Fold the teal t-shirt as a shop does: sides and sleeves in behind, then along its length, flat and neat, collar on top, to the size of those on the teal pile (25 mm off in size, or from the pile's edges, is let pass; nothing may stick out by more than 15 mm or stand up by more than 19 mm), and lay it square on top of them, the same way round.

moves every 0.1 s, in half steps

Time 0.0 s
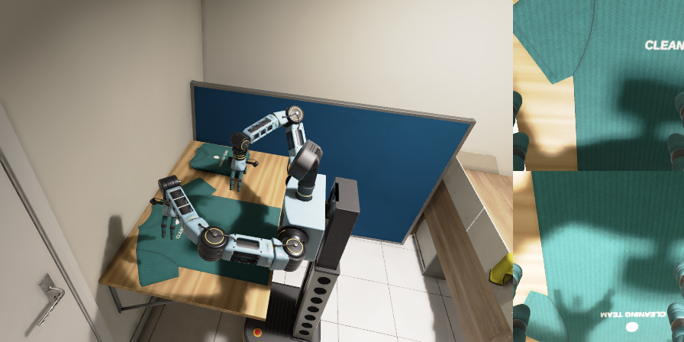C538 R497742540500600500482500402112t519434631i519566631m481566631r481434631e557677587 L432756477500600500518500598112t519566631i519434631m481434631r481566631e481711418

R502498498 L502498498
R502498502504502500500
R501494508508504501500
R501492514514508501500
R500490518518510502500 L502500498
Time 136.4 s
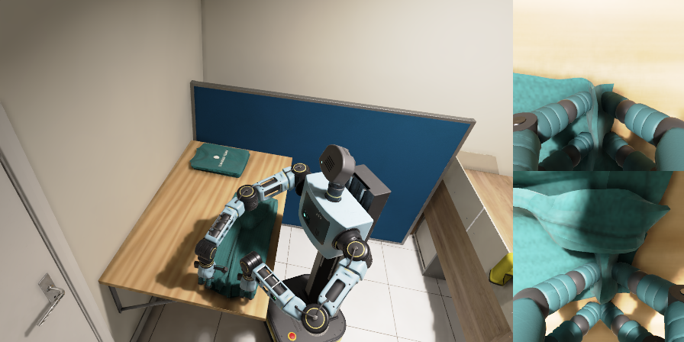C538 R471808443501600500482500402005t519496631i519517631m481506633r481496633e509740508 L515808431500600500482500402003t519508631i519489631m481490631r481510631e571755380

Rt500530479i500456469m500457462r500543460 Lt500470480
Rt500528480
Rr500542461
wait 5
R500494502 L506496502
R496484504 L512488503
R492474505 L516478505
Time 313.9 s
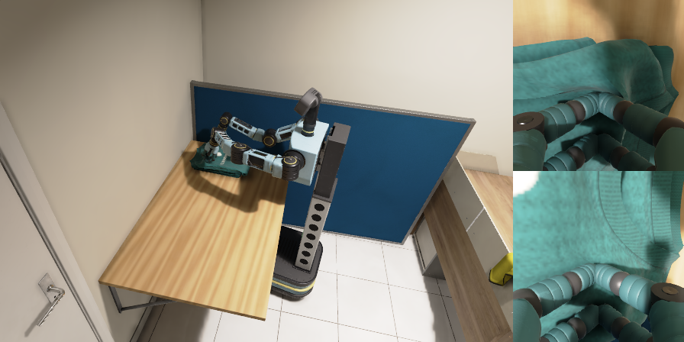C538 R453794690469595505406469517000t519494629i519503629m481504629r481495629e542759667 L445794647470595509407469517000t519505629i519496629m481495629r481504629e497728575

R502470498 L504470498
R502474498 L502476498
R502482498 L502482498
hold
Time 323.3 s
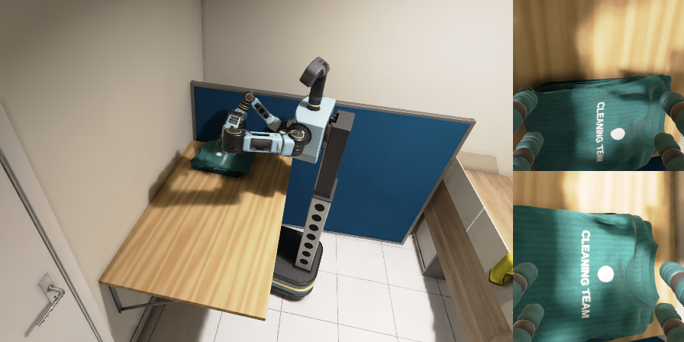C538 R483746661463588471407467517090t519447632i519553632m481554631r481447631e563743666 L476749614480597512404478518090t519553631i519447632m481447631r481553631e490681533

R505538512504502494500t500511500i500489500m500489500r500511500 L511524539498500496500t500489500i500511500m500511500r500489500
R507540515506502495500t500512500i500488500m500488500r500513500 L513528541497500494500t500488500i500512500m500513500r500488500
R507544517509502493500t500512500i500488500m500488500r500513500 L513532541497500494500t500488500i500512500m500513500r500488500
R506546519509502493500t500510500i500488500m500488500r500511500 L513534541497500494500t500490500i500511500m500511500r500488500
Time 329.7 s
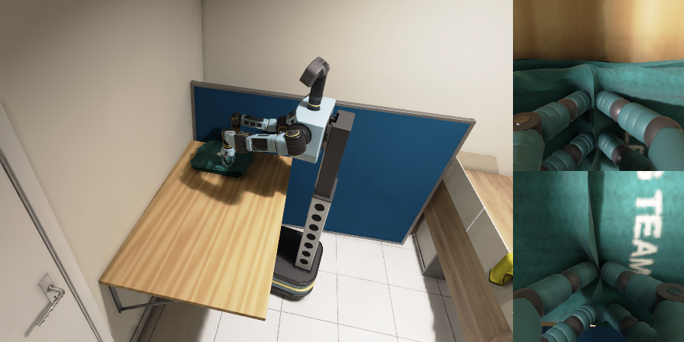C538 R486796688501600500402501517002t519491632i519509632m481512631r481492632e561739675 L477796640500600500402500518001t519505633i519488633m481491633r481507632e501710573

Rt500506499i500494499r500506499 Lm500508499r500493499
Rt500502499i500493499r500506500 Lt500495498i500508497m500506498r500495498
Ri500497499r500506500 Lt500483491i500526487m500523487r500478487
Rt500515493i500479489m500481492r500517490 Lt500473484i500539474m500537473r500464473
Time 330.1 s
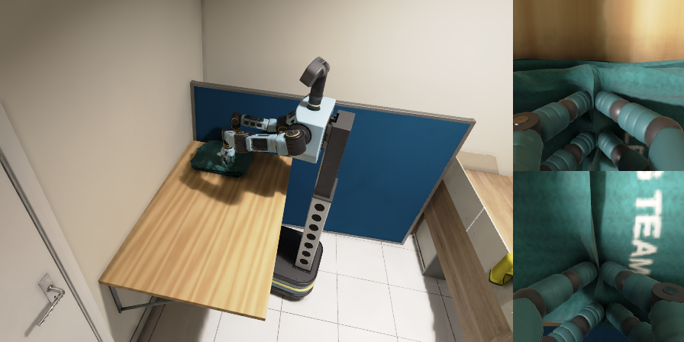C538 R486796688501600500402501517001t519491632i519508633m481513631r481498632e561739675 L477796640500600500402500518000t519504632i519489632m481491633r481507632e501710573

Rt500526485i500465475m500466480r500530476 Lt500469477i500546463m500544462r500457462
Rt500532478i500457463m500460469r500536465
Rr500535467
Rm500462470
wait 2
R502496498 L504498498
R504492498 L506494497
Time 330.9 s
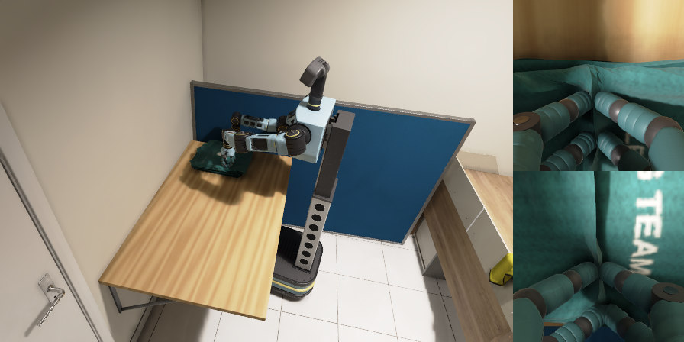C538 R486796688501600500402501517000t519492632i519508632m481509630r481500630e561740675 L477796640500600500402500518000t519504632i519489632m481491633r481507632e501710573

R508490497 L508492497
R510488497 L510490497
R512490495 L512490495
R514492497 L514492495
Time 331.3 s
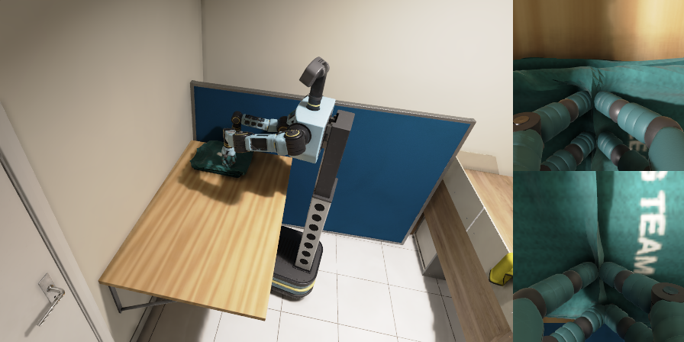C538 R487795687500600500402500517000t519492632i519508632m481509630r481500630e563740675 L479795639500600500402500518000t519504632i519489632m481491633r481506632e500709572

R516496495 L514494495
R516496495 L516496495
R516498495 L516498495
R516498495 L519498494
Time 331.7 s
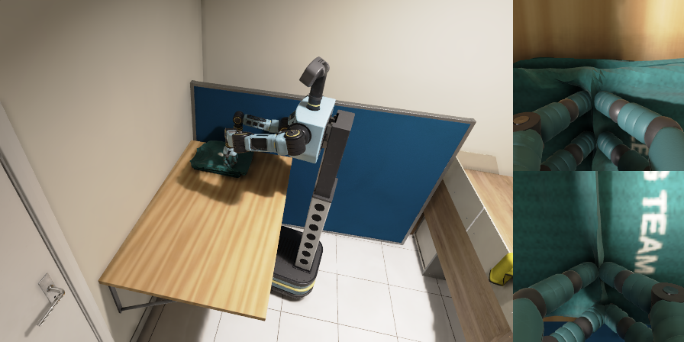C538 R490794687500600500402500517000t519492632i519508632m481509630r481500630e565742675 L481794639500600500402500518000t519504632i519489632m481491633r481506632e499708571

R518498496 L519498494
R516498495 L516498495
R516498495 L516498495
R514498495 L514498497
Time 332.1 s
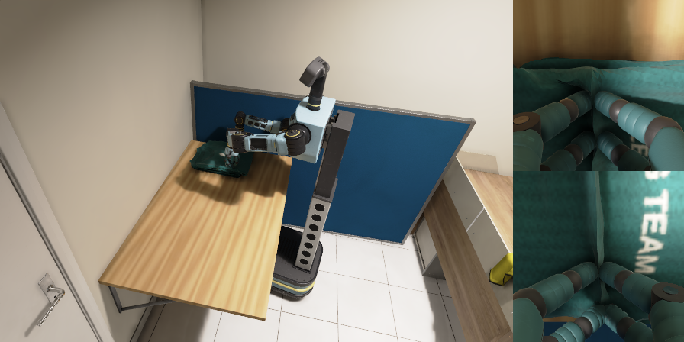C538 R493794686500600500402500517000t519492632i519508632m481509630r481500630e568743675 L484794638500600500402500518000t519504632i519489632m481491633r481506632e498708570

hold
hold
hold
R502500498
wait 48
R504498498 L504500496
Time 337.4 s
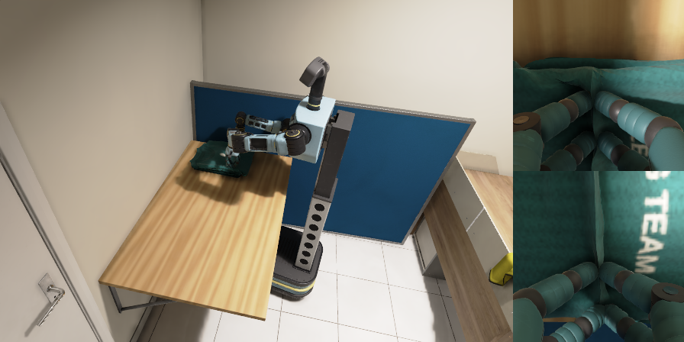C538 R493794686501600500402501517000t519492632i519508632m481509630r481500630e569744675 L484794638500600500402500518000t519503631i519489632m481491633r481506632e498708569

R508500497 L508500497
R512500497 L512500495
R514500497 L514500495
R514500497 L514500495
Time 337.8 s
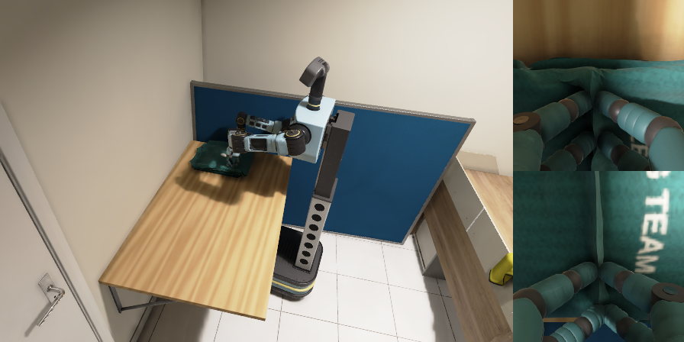C538 R495795686500600500402500517000t519492632i519508632m481509630r481500630e570745675 L486794638500600500402500518000t519503631i519489632m481491633r481506632e498708569

R516500495 L516502495
R517502493 L516502495
R517500493 L517502493
R516500495 L516500495
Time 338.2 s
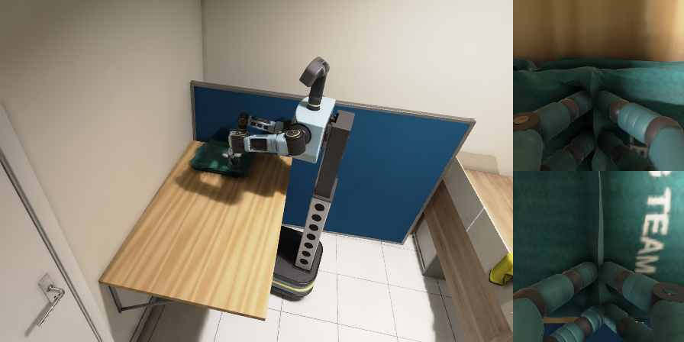C538 R497795686500600500402500517000t519492632i519508632m481509630r481500629e573746675 L488795638500600500402500518000t519503631i519489632m481491633r481506632e498708568

R514500495 L516500495
R514502497 L514500495
R512500497 L512500497
L508500497
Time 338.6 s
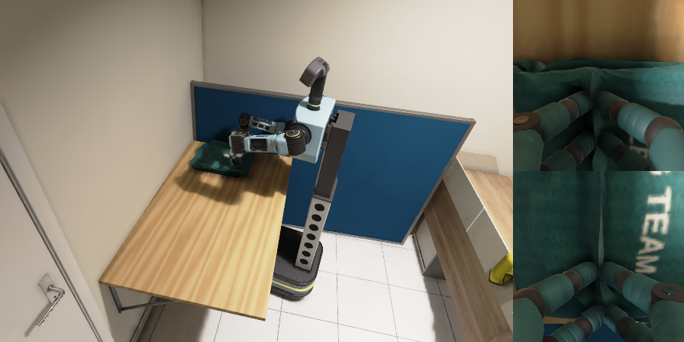C538 R499795685500600500402500517000t519492632i519508632m481509630r481500630e575747675 L491795637500600500402500518000t519503631i519489632m481491633r481506632e497708567

hold
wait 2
R504500498t500529482i500460468m500465475r500532473 L504500498t500473481i500543468m500541467r500461468
R506498497t500504499i500485493m500489497r500506497 L506498497t500498499i500518493m500516492r500486493
R508498497t500463505i500533505m500533507r500459508 L508498497t500539505i500470504m500468504r500534504
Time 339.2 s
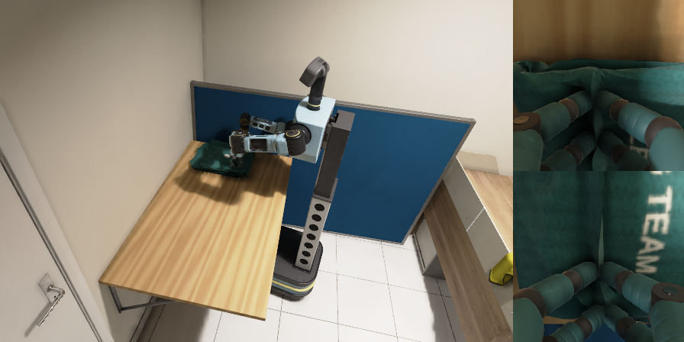C538 R500795685501600500402501517000t519492632i519508632m481510630r481500630e576747675 L491795637500600500402500518000t519504632i519489632m481491633r481507632e497708567

R510498497t500448501i500557499m500552502r500437502 L510498497t500553502i500446499m500444498r500559499
R510498497t500447497i500560497m500554499r500440499 L510498497t500558496i500442497m500440496r500562496
R508498497t500462490i500545491m500541493r500454490 L508498497t500544488i500459492m500457491r500543491
R508498499t500486495i500524491m500527491r500481494 L506498497t500529487i500482494m500484495r500520493
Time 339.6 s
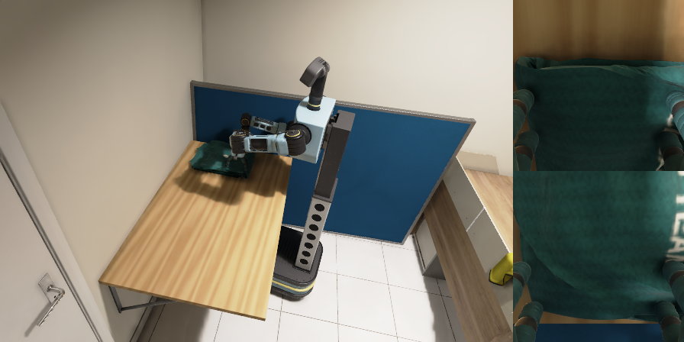C538 R502795685500600500402500517112t519435632i519563632m481561633r481439633e577747675 L493795637500600500402500518112t519566631i519437632m481436632r481564632e497708567

R508498497t500498499i500506498m500511495r500494498 L508498497t499517491i500496498m500497499r500504498
R508498497t500504502i500497501m500499500r500501501 L508498497t499505497m500502501r500498501
R508498497i500494502m500494502r500502501 L510498497t500491505i500502501
R508498497 L510498497t500486508r500497502
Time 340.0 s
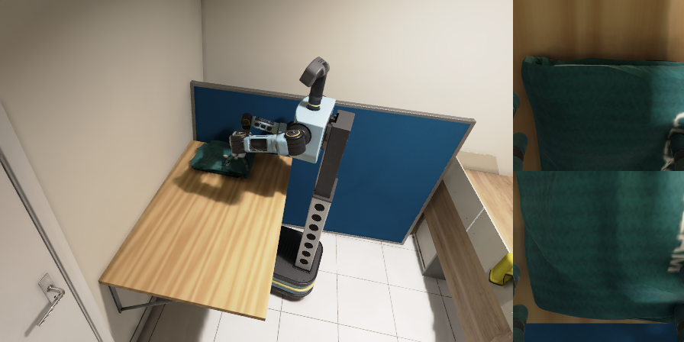C538 R503795685500600500402500517112t519433631i519568630m481569630r481433631e578748675 L494795637500600500402500518112t518578625i519433630m481433631r481568630e497707567

R508496497i500498501 L508496497t500488506
R506490497500500502500 L506492497
R504484494 L504484496t500497501
R503478492500500504500 L504478496
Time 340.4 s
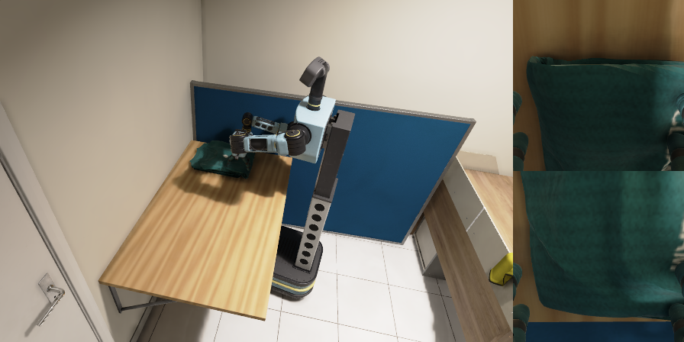C538 R503794684500600500402500517112t519434631i519566631m481567630r481434631e579748675 L495794636500600500402500518112t518567631i519434631m481434631r481566631e496707566

R501474490500500504500 L504472496e492480497
R501470490499500506500 L504468494
R501468488499500506500 L504466494
R501468486499500508500 L502466494
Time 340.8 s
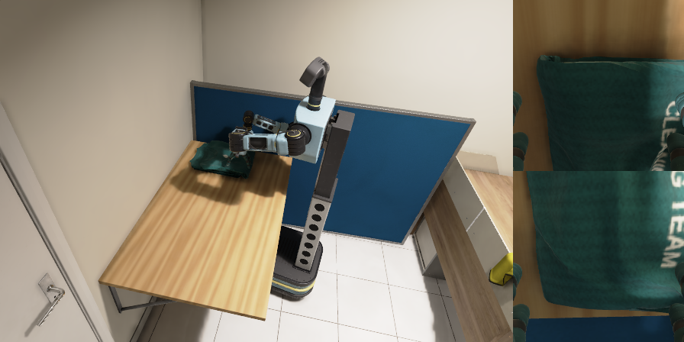C538 R503789683497600499402497517112t519434631i519566631m481567630r481434631e580749675 L495789636500600500402500518112t518566631i519434631m481434631r481566631e495703565

R499466484499500508500 L501466492
R497466484497500508500 L501466490502500502500
R496464482493500507500 L501466488504500504500
R496466480489498507500 L499468486504500504500
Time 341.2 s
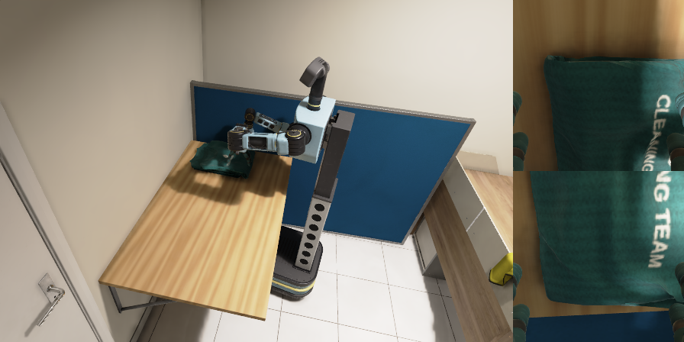C538 R503784680492600498402492518112t519434631i519566631m481567631r481434631e581749674 L495783635499600501402498518112t518566631i519434631m481434631r481566631e493700562

R494464477487498509500 L497468484503502506500
R492466477489498509500 L492468477503500506500
R488464475489498509500 L492468475503500506500
R486466473489498507500 L488468471505500506500
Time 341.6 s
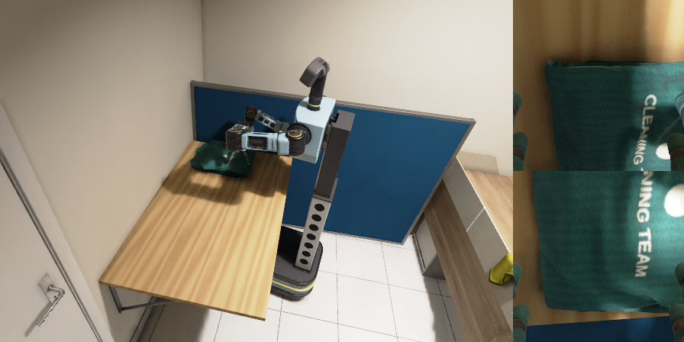C538 R501778677487599491402489517112t519434631i519566631m481567631r481434631e580749673 L494777632495600504402494518112t518566631i519434631m481434631r481566631e491696558

R484466471487498509500 L489470467
R482468470487498509500 L485470465505500506500
R480468470487498509500 L485472463
R478470470489498507500 L483474460503500506500
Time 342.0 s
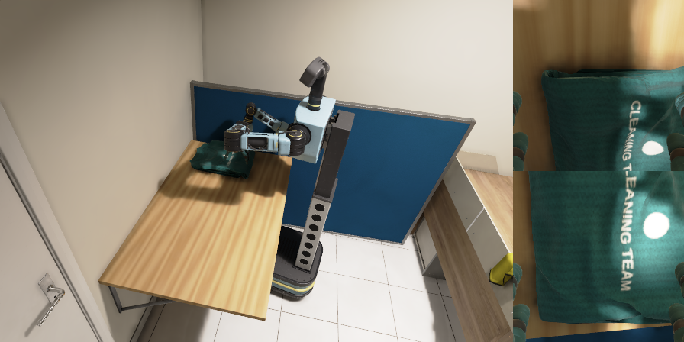C538 R498772672482597484403485517112t519434631i519566631m481567631r481434631e577749671 L491772626492599507402490518112t518566631i519434631m481434631r481566631e490693550

R478472470489498507500 L481478458503500506500
R478476470489498507500 L482480456503502506500
R478478470489498509500 L482482456504500504500
R478480470489498507500 L481484458504500504500
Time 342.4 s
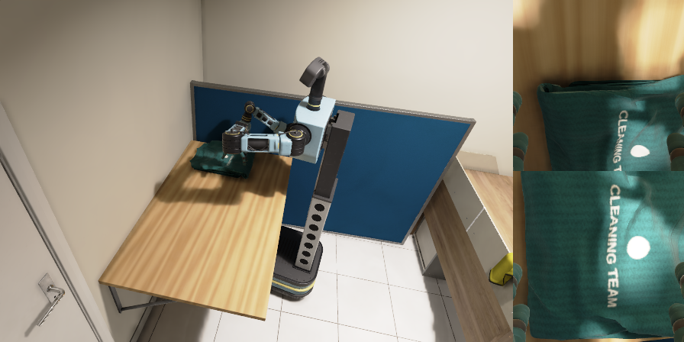C538 R494768666478595477403482517112t519434631i519566631m481567631r481434631e574748669 L488769619488599509403487518112t518566631i519434631m481434631r481566631e489690541

R480482472491498507500 L481488460504500504500
R480484474491498507500 L481490462
R482486476494500505500 L483492466502500504500
R484488479494500505500 L484492471502500504500
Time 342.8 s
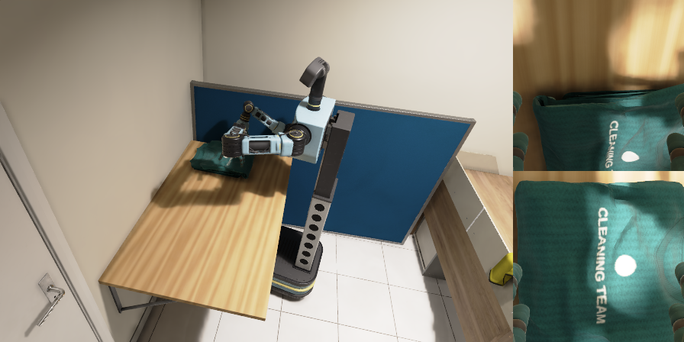C538 R490765662475593472404479517112t519434631i519566631m481567631r481434631e572748667 L484767612486598511403484518112t518566631i519434631m481434631r481566631e490689534

R488490481494500503500 L488494475
L493496483
R498496496498500502500
hold
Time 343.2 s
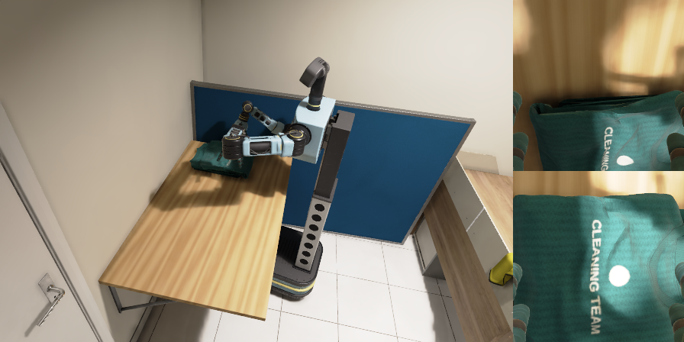C538 R488764659474592470404478517112t519434631i519566631m481567631r481434631e570747666 L483766609485598512403483518112t518566631i519434631m481434631r481566631e490688530

R502498500
hold
hold
L502498498
Le500494502
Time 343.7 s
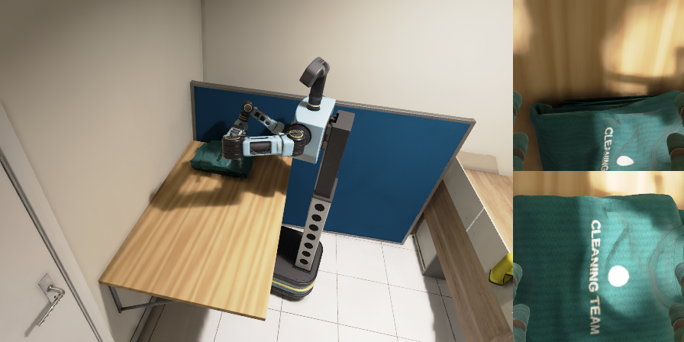C538 R488764659473592470404478517112t519434631i519566631m481567631r481434631e571747666 L483766609485598512403483518112t518566631i519434631m481434631r481566631e490688530

R502492500 L502490500
R502478500e496478496 L502478500e500472502
R502460500e494466498 L502460500e500460502
R502442500e492452497 L502444498e500448500
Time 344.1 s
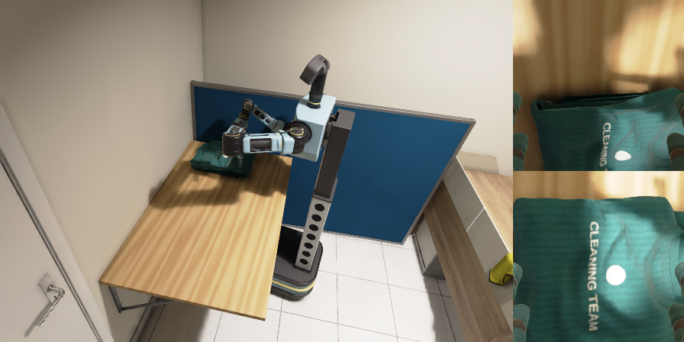C538 R488760659473592470404478517112t519434631i519566631m481567631r481434631e570744665 L482762609485598512403483518112t518566631i519434631m481434631r481566631e490684530

R502436498e494446501 L502438498e500444498
R502440498e496446502 L502440498e500446500
R502446498e498446502 L502446500e500448500
R502448500e498446500 L502448500e500448502
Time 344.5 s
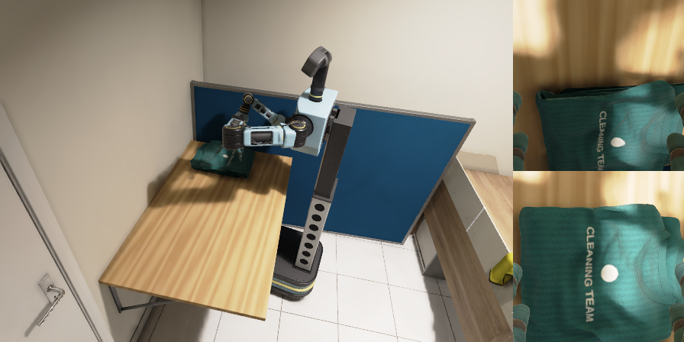C538 R488749659473592470404478517112t519434631i519566631m481567631r481434631e570735665 L483752609485598512403483518112t518566631i519434631m481434631r481566631e490675530

R502446500e498446500 L502446500e500448502
R502448500e498446500 L502446500e500448500
R502448500e498446500 L502446500e500448500
R502450500e500446500 L502450500e500450502
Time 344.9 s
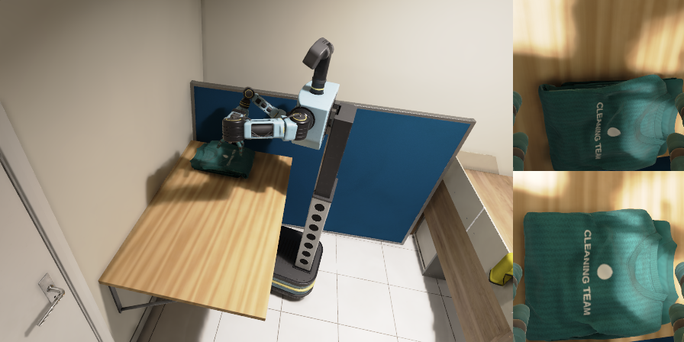C538 R488740659474592470404478517112t519434631i519566631m481567631r481434631e570726665 L482743609485598512403483518112t518566631i519434631m481434631r481566631e490666530

R502458500e502448500 L502460500e500454504
L504476500e499472506
Le500488504
hold
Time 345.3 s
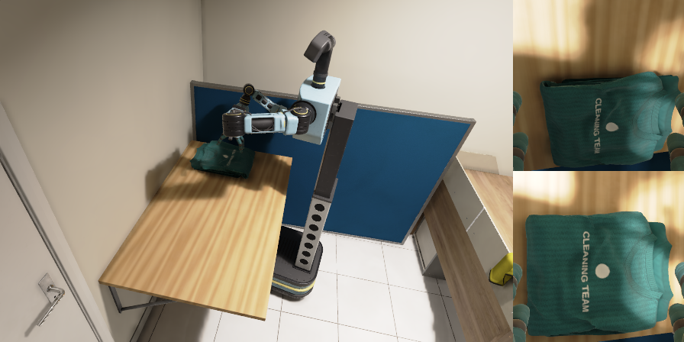C538 R488737659473592470404478517112t519434631i519566631m481567631r481434631e571719665 L483739609485598512403483518112t518566631i519434631m481434631r481566631e490660530

hold
hold
R502498502502500500500
R496510518508502503500e495504492 L502498498
R490534549518508504500e496506476
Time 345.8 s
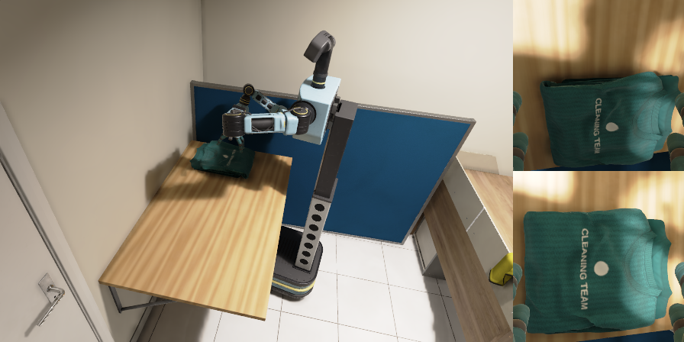C538 R487738661473592472404477517112t519434631i519566631m481567631r481434631e571719665 L483739609485598512403483518112t518566631i519434631m481434631r481566631e490660530

R491562584532512503500e496508457
R502580600540512497500e498506450
R514578592539508491500e498504454
R517554564529504490500e499502468
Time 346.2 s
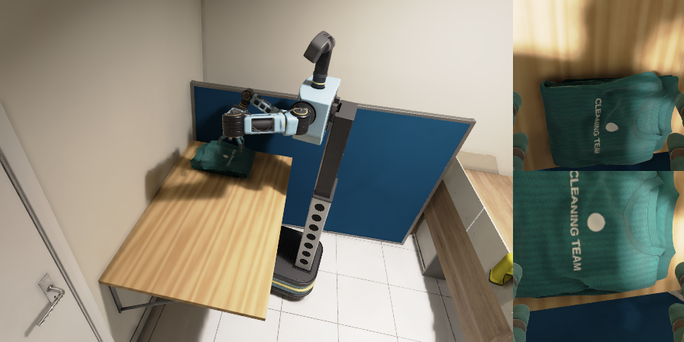C538 R487750677473596492405475518112t519434631i519566631m481567631r481434631e571721658 L482739609485598512403483518112t518566631i519434631m481434631r481566631e490660530

R513528531e497500484
hold
hold
R502498500502500500500
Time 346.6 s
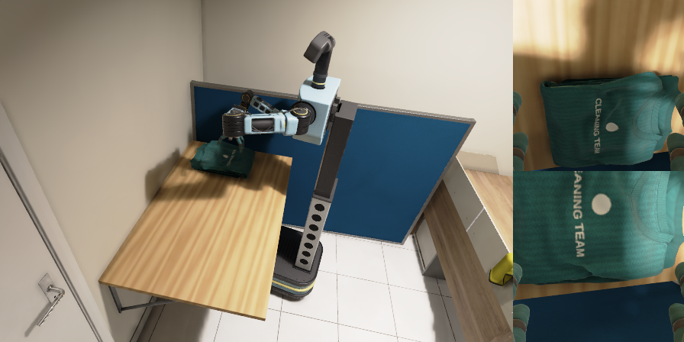C538 R488753679475597497404476517112t519434631i519566631m481567631r481434631e571721655 L483739609485598512403483518112t518566631i519434631m481434631r481566631e490660530

R502498500
hold
hold
R502502500 L502502500
R502514500e498514500 L502512500e500510502
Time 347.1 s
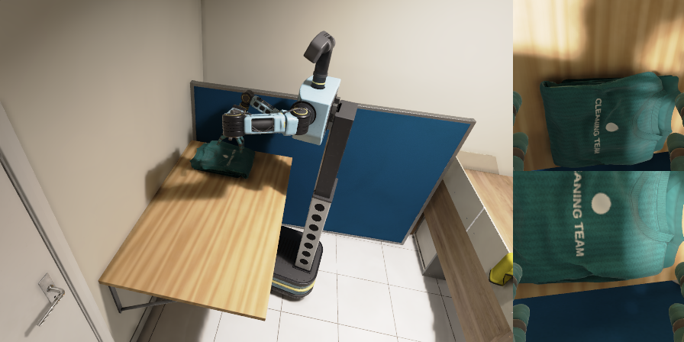C538 R488753680475597497404476517112t519434631i519566631m481567631r481434631e571721655 L482739609485598512403483518112t518566631i519434631m481434631r481566631e490660530

R502532500e498532500 L502530500e500528502
R502548500e498548500 L502548500e500546502
R502556500e498554500 L502558500e500556502
R502556500e498554500 L502558500e500558500
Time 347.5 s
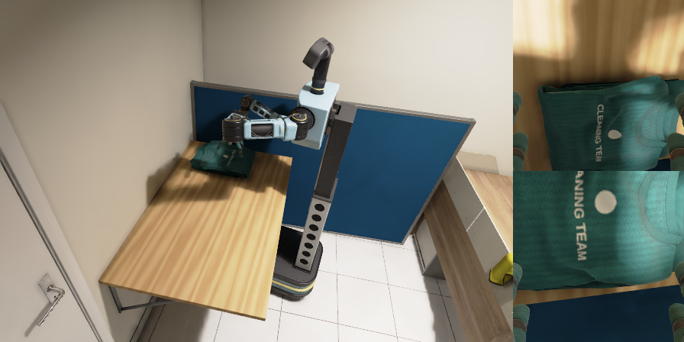C538 R488761680475597497404476517112t519434631i519566631m481567631r481434631e571728655 L482748609485598512403483518112t518566631i519434631m481434631r481566631e490667531

R502548498e498552502 L502548500e500552498
R504530498e498536502 L504528500
hold
hold
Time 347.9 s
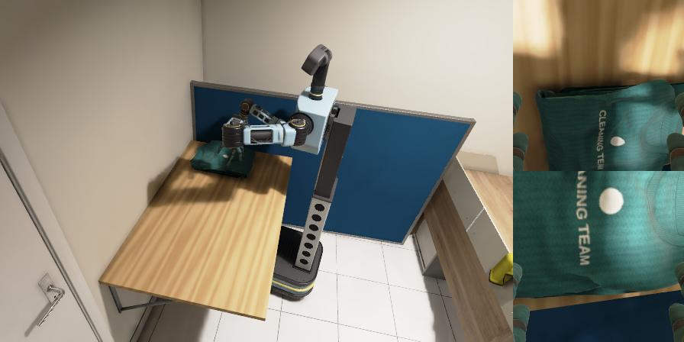C538 R488766679475597497404476517112t519434631i519566631m481567631r481434631e571735655 L483752609485598512403483518112t518566631i519434631m481434631r481566631e490674530

L502500498
hold
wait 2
R500502502t500508500i500491500m500490501r500508500 L501502508t500491500i500509500m500509500r500492499
R502504502t500512500i500488500m500487501r500512500 L501504516500500502500t500487500i500513500m500513500r500488499
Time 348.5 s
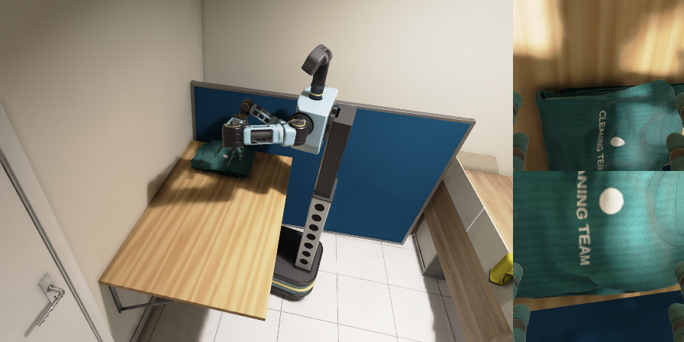C538 R488766679475597497404476517112t519436632i519564631m481565631r481435631e571735655 L482753609485598512403483518112t518564631i519436631m481435631r481564632e490674531

R502506504t500511499i500489499m500488500r500511499 L500508524t500488500i500512500m500512500r500489499
R502510504502500500500t500510499i500489499m500489499r500510499 L500510528t500488500i500511500m500512500r500489500
R501512506t500511500i500489500m500490500r500511500 L499512532500500502500t500488500i500512500m500512500r500488500
R502512504t500512500i500488500m500489500r500512500 L499514534t500488500i500512500m500512500r500488500
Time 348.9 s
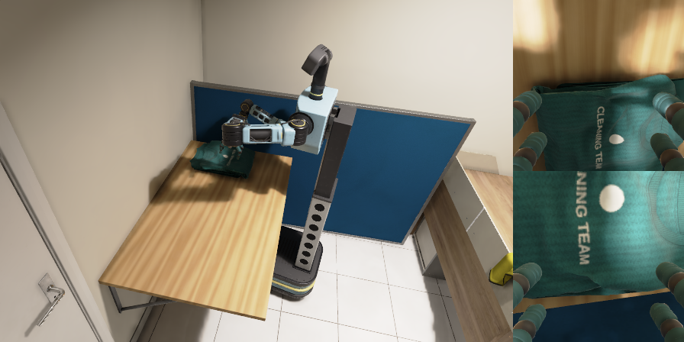C538 R488768680475597498404476517083t519451631i519550631m481550631r481449631e571735656 L482754614484598511403482518080t518547631i519451631m481451631r481550631e489675535

R501512506502502500500t500512500i500488500m500488500r500512500 L499514536500500502500t500488500i500511500m500512500r500488500
R499514506t500512500i500488500m500489500r500512500 L499516538498500502500t500488500i500511500m500512500r500488500
R499516506t500512500i500488500m500489500r500512500 L499518540t500488500i500512500m500512500r500488500
R501516506502500500500t500512500i500488500m500488500r500512500 L499522540498500504500t500488500i500512500m500512500r500488500
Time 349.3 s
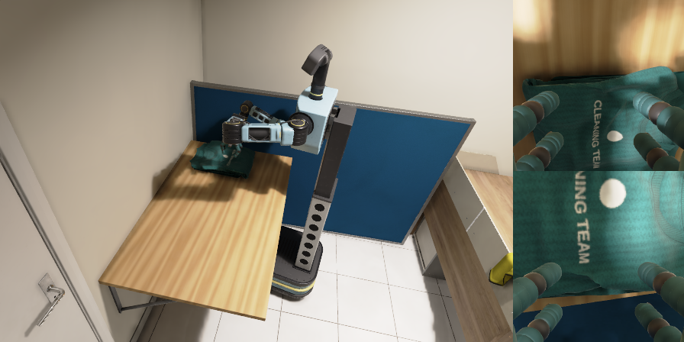C538 R487771681475597499405476518054t519466631i519536631m481537631r481463631e571735656 L481757620483598510403482518052t518532631i519464631m481465631r481536631e489677543

R501516506t500512500i500488500m500488500r500512500 L499522540t500488500i500512500m500512500r500488500
R502518504502500500500t500512500i500488500m500488500r500512500 L499524538500498504500t500488500i500512500m500512500r500488500
R502518504502500500500t500508500i500488500m500487500r500512500 L499526538t500494500i500513500m500512500r500488500
R500518504t500505500i500495500m500494500r500507500 L499528538500500504500t500495500i500506500m500506500r500495500
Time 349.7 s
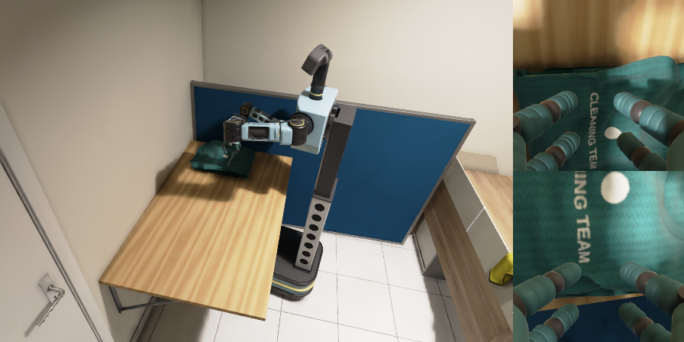C538 R487774682475597500405476517026t519480631i519522631m481523631r481477631e572735656 L481762627482598509403480517024t518518631i519478631m481479631r481522631e490680551

R500518504502500500500t500504500i500495500m500494500r500505500 L499530536i500506500m500505500r500495500
R502520504502502500500t500503499i500495499m500495499r500504499 L499530534498500504500t500496499i500505499m500505499r500495499
R502520504504502500500t500509497i500485495m500485495r500514495 L499532532t500492497i500512496m500512496r500488496
R502520504t500503499i500496499m500495499r500505499 L499532530t500501500i500501500m500501500r500498500
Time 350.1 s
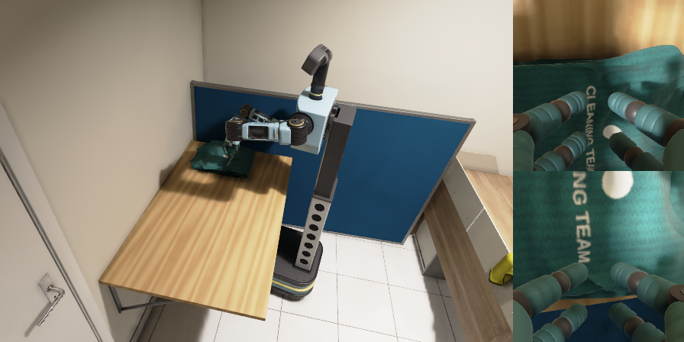C538 R487777683476597501405476518013t519486630i519515630m481514630r481485630e572735657 L480767633480598508404479518011t518513630i519486630m481486630r481515630e492684558

R502520502t500498501i500501501m500502501r500499501 L500532526500500504500t500503501
R500520502502500500500i500505502 L500534522
R500520500 L500534520500500504500
R500520500502500498500 L500534518498498504500
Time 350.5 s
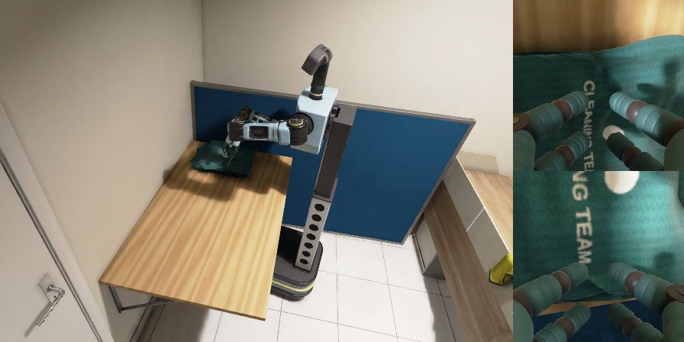C538 R487781684476597503405475517015t519484631i519515631m481515631r481485631e572735657 L479773638479597507404478518015t518516631i519485631m481485631r481515631e494688564

R502520500502500498500 L501532516
R502518500 L501532512
R502518498502500500500 L501532510500500502500
R502516498 L501532506500500504500
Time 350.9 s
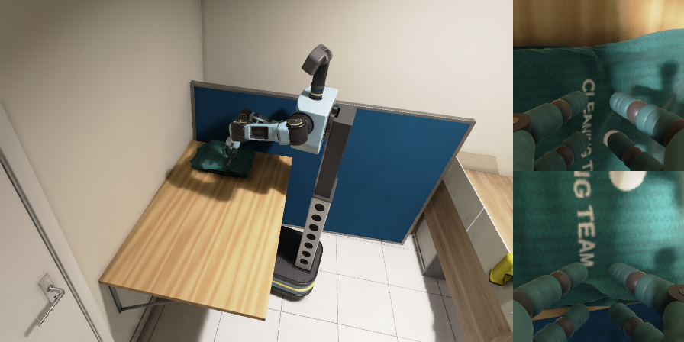C538 R487785684476597504404476517015t519484631i519515631m481516631r481484631e572735657 L479779641478597506404477517016t518516631i519484631m481484631r481515631e497692569

R502516498 L502530504
R502516498 L502530502
R502514498 L502528500498500502500
R502512498 L502526498
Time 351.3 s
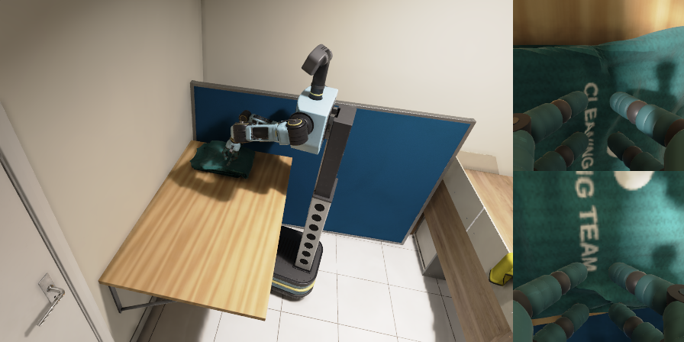C538 R487788684476597504404476517015t519484631i519515631m481516631r481484631e573735657 L479785641476597505405476517016t518516631i519484631m481484631r481515631e499695571

R502512498 L502524498
R502512498 L502524498
R502510498 L500522498
R500508500 L502520498
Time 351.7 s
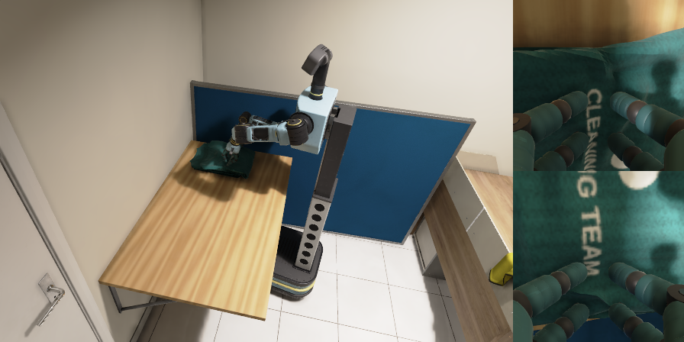C538 R487790684476597504404476517015t519484631i519515631m481516631r481484631e573736657 L479789641476597504405476517016t518516631i519484631m481484631r481515631e501698573

R502508500 L502516498
R502512498 L502514498
R502516498 L502516498
R502518498 L502518498
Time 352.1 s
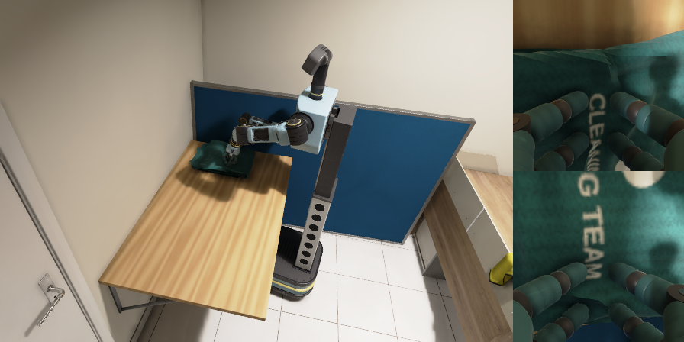C538 R487792684476597504404476517015t519484631i519515631m481516631r481484631e573735657 L479792641476597504405476517016t518516631i519484631m481484631r481515631e503700574

R502518498 L502518498
R504518498 L502518498
R502516498 L502516498
R502514498 L504516498
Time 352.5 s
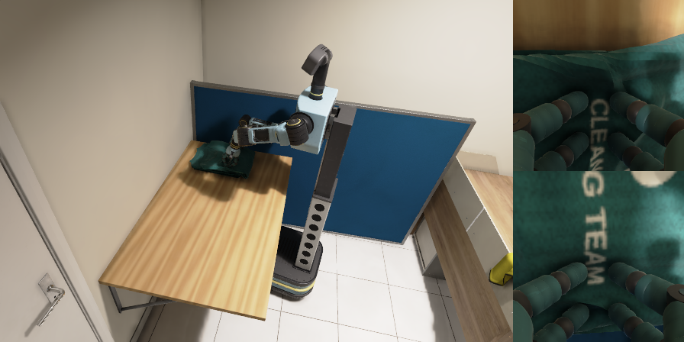C538 R487795684476597504404476517015t519484631i519515631m481516631r481484631e573735657 L479795641476597504405476517016t518516631i519484631m481484631r481515631e504702575

R506510499 L506510497
R510506497 L508506497
R512504497 L510504497
R514502497 L514502495i500497501m500497501
